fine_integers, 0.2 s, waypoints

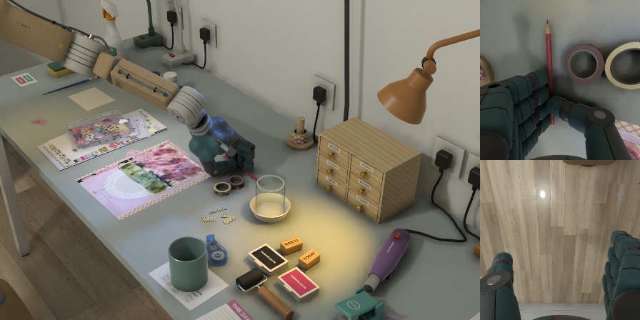R 661 -241 917, 0 0 -100, 0 100 0, 156, tips 0 -96 181, 43 93 184, 14 93 184, -14 93 184, -43 93 184. L 403 767 759, 0 48 -88, 0 -88 -48, 0, tips 0 -7 168, 43 -29 184, 14 -29 184, -14 -29 184, -43 -29 184. Camera 1581 -111 1765, -66 51 -56, 62 79 -1
66130,-24122,91717,15,-31392,45,15640,0,-9583,18063,4273,9287,18367,1424,9287,18367,-1425,9287,18367,-4273,9287,18367,40325,76714,75916,-26387,24,49,0,0,-689,16841,4273,-2873,18420,1425,-2873,18420,-1425,-2873,18420,-4273,-2873,18420

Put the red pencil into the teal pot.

66138,-24122,91714,11,-31403,30,15640,0,-9581,18064,4273,9284,18368,1424,9284,18368,-1425,9284,18368,-4273,9284,18368,40271,76568,76060,-26442,23,60,0,0,-697,16914,4273,-2507,18303,1424,-2507,18303,-1424,-2507,18303,-4273,-2507,18303
